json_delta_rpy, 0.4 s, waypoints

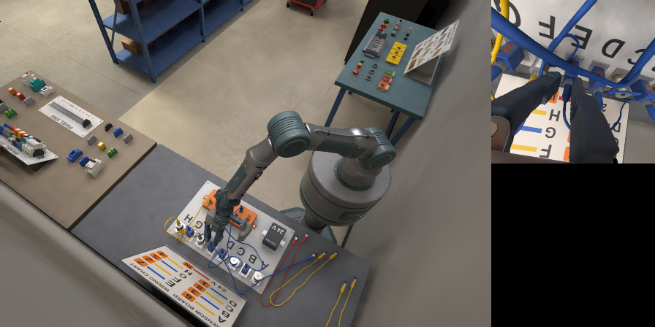R 120 -631 77, 35 -32 -88, 72 70 3, 22. Base. Camera 493 -655 1254, -52 18 -84, 25 97 5

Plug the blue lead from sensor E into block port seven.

{"arm": {"position": {"x": -8.7, "y": 26.5, "z": 51.4}, "rotation": {"roll": -1.4, "pitch": 3.6, "yaw": -1.8}}, "base": {"forward": 0.2, "left": 0.1, "turn_left": 0.0}}
